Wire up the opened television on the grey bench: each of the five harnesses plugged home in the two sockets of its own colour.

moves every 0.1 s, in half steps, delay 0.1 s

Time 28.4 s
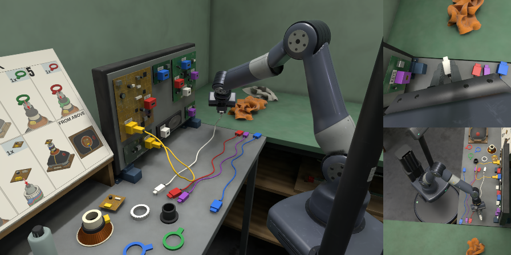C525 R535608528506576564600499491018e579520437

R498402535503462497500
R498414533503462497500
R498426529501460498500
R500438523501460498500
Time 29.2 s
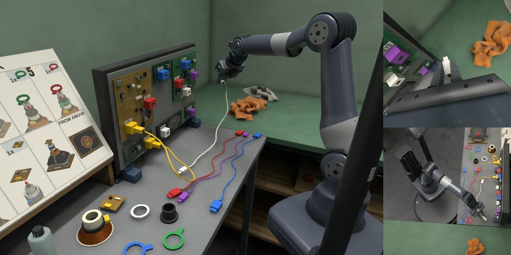C525 R533580539470576558588497548018e592515433

R468500465498462499500
R452508446497462501500
R437514432497460501500
R431520428497460501500
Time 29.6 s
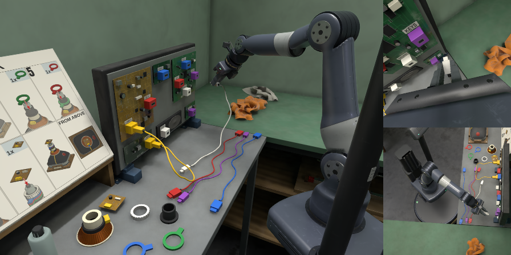C525 R524581530454576546570499572018e593515432

R428526429497462501500
R436528441497468501500
R447524453500474500500
R473512475500486500500
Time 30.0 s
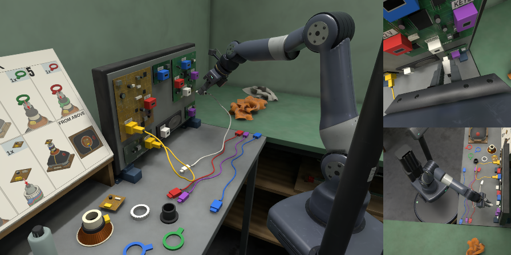C525 R511586517445576533551500586018e590515432

R494502494
hold
hold
R496494505
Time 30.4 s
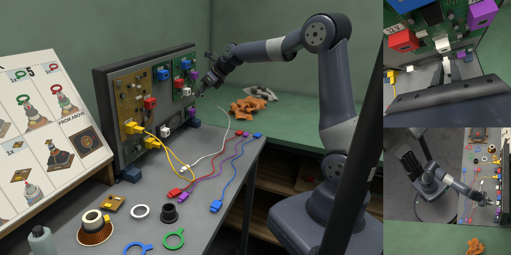C525 R507587514443576529545500589018e589516432

R488490510
R486492510
R488494509
R484498509
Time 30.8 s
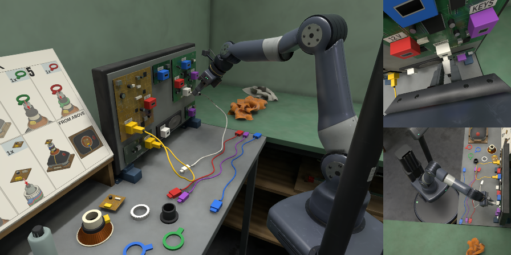C525 R504586516443577529545500589018e587517434

R476500513501500503500
R472500511502500505500
R470502512504500508500
R471502511
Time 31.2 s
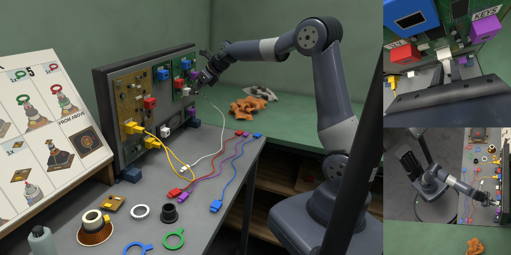C525 R501586518442576529546500589018e585518436

hold
hold
R492500504501500503500
R503498499500500500500
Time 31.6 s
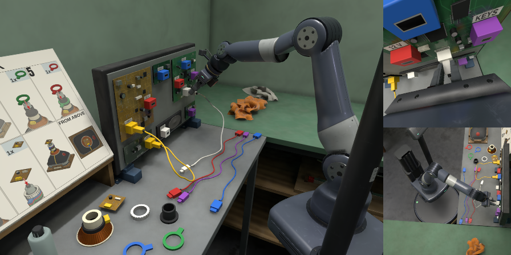C525 R501586518442576529545500589018e584519436

R505498498
R503498497500500500500
hold
hold
R503498499500498500512
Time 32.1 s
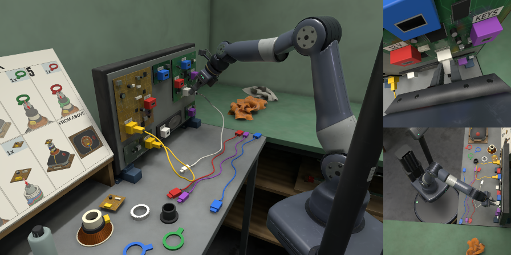C525 R501586518443576530546500589018e585518436

hold
hold
hold
R505494498
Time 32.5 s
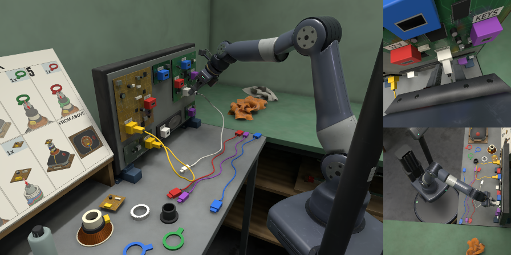C525 R501586518442576529545500589030e585518436

R519472490
R530454481
R527462474500490500500
R515484465500478500500
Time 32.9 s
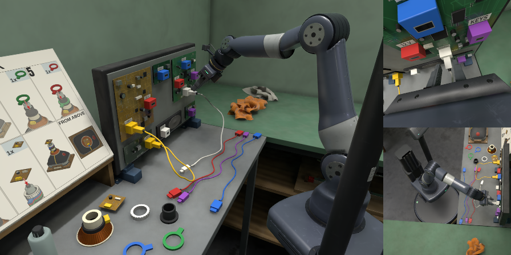C525 R504581516442576529545500589030e588516433

R508502456500470500500
R508510450500466500500
R505518446498462499500
R500526447498462499500
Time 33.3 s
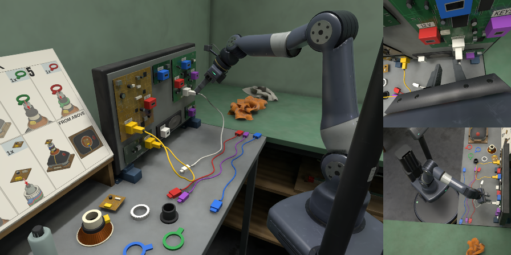C525 R506581505437576514522500598030e591514430

R498534448501462498500
R496542445501462498500
R495546445500464500500
R493548444498464499500
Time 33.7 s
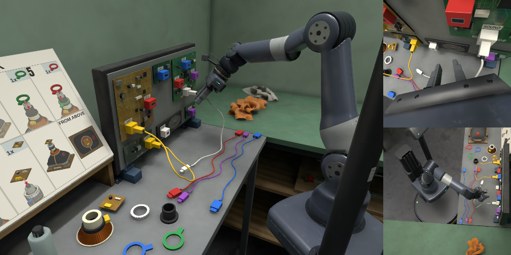C525 R505589494436577496494500600030e590515431

R492552440498462499500
R491554437500462500503
R490556433500464500500
R489558430500464500500
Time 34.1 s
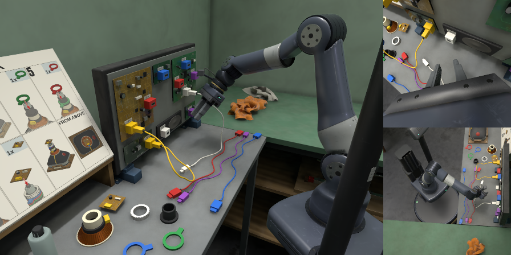C525 R503600480440577478466500594033e586517434

R492560429500462500500
R493562425500462500500
R493564421500464500500
R493560425499466502500
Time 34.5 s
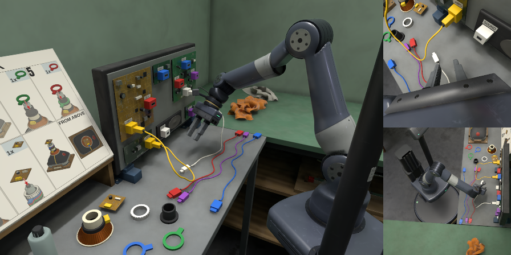C525 R501613466447577463443500582033e580520436

R495552437499470502500
R498542448500476500500
R500522472500486500500
hold
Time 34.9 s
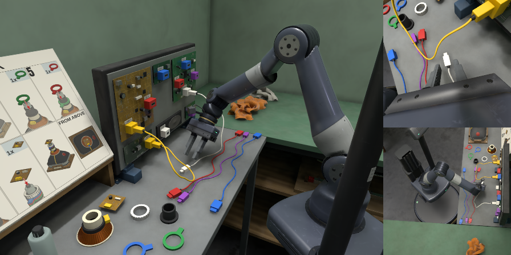C525 R499625451457576452426500567033e573523437

hold
R502498501
R501502498
R493516489500502500500
R483530481500504500500
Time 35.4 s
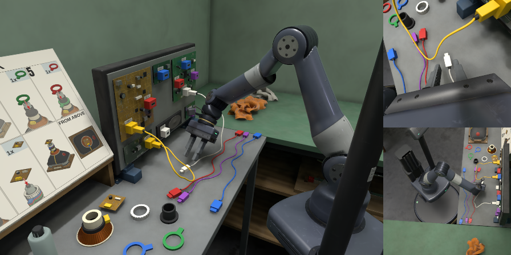C525 R499626451457576452425500566033e572524437

R483532481
R488526485
R493518489
R496510492
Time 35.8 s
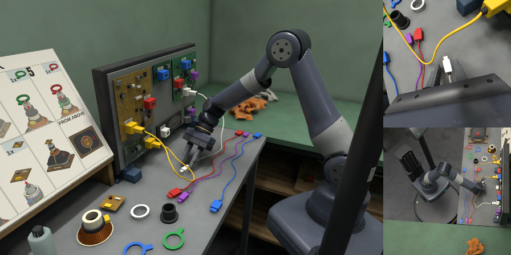C525 R496631448457576452426500567033e568526438

R501504498
hold
hold
R503498499500500500468
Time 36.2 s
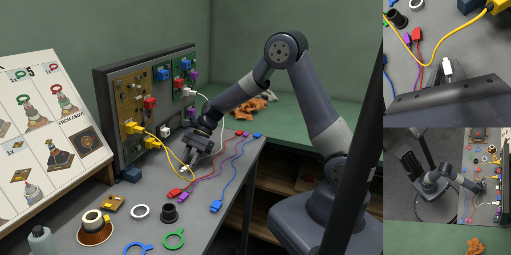C525 R495634447457576452426500567033e567527438

hold
hold
hold
hold
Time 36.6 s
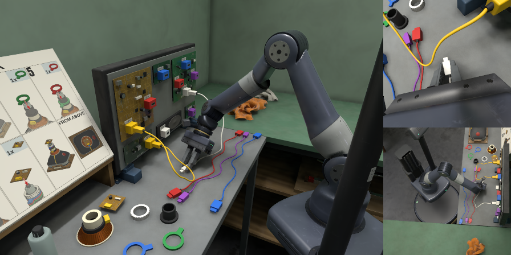C525 R495634446457576452426500567018e567527438

hold
R495488515500512500500
R488480532500522500500
R485476535502530501500
R485476529503536499500
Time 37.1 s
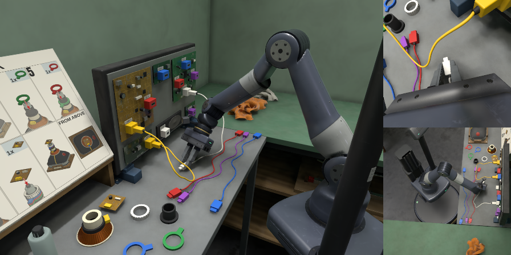C525 R494632450453577456432500573017e568526438

R490476522501536498500
R491478520501536498500
R491476520501538498500
R488472521502536501500
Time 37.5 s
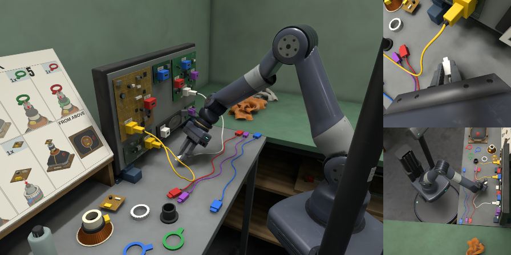C525 R491627456444578471454501589017e571523434

R487466525502536501500
R486464527500536500500
R487466525500536500500
R490472522502536501500
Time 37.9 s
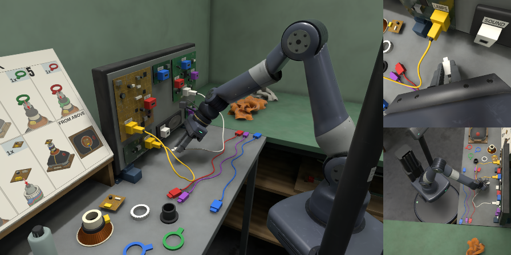C525 R487621461439578488480500598017e575519429

R494478517501536503500
R498486512499538502500
R500492511499538502500
R502496513501536503500
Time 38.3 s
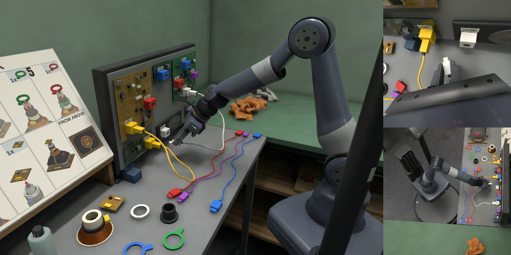C525 R486616465438578505508500600017e577517425

R503498520501536503500
R503496527499536502500
R505494534499532502500
R504496536499524502500
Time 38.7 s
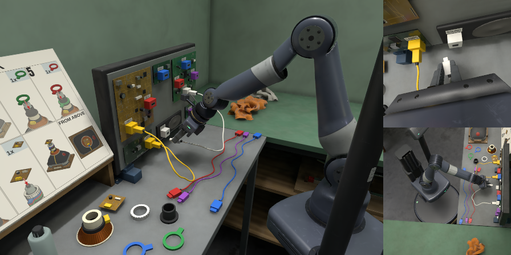C525 R486616468440577520531499595017e577517423

R504498523499514502500
hold
hold
hold
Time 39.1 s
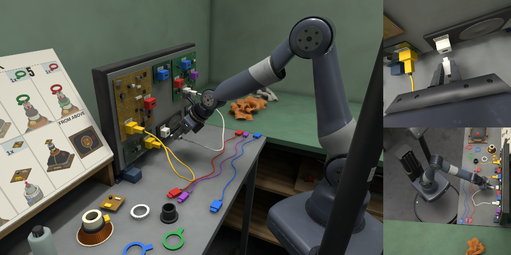C525 R486615474443576529545500589017e577517423

hold
R495494507
R488490515
R486492514
R488496510
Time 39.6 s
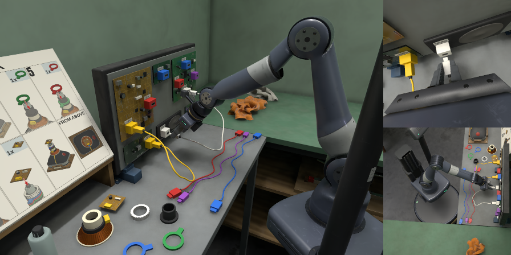C525 R484614476443577529545500589017e576517424

R481496510
R476498513501500503500
R474502514502500505500
R471502515
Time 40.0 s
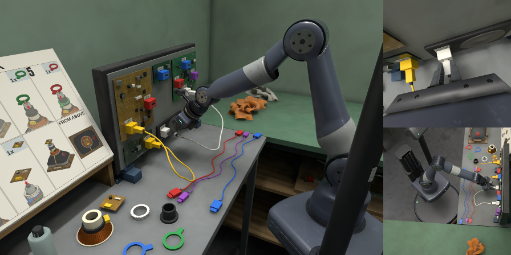C525 R481614478443577529545500589017e573519425

R474502512502500505500
hold
hold
hold
R490500505503498503500
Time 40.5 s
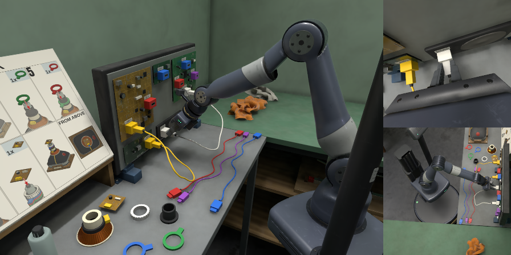C525 R480614478443577529545500589017e572520426

R502500501502498501500
R504498499
R503498499500500500500
R503498499500500500500
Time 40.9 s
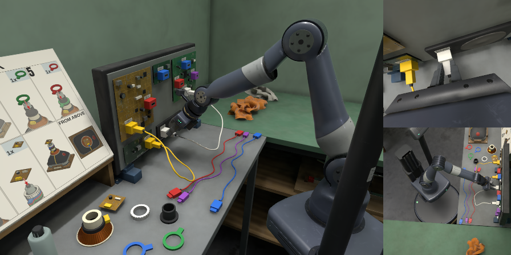C525 R480614478443577529545500589017e573519425

hold
R503498499500500500512
hold
hold
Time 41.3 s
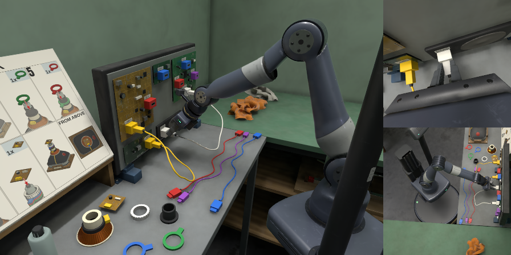C525 R480614478443577529545500589017e573519425

hold
R504494499
R518474492
R535454487
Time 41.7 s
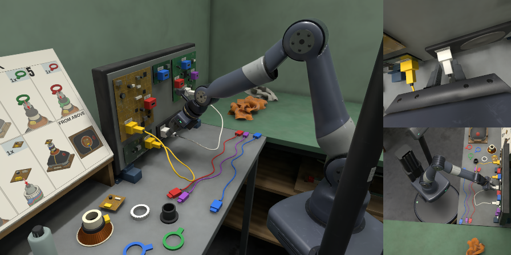C525 R481614478443577529545500589029e574519425

R552460498500510500500
R564480513498522499500
R579492522497532501500
R594492528497536501500
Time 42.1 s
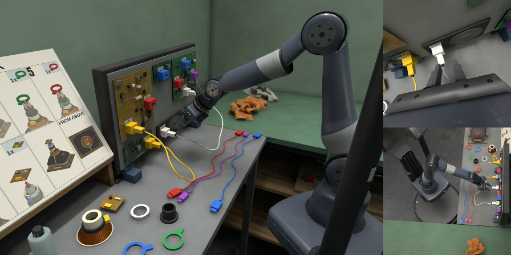C525 R492607478446577535555500584029e583514420

R602490531498538499500
R602492531498538499503
R603494533498538499500
R600494534498540499500
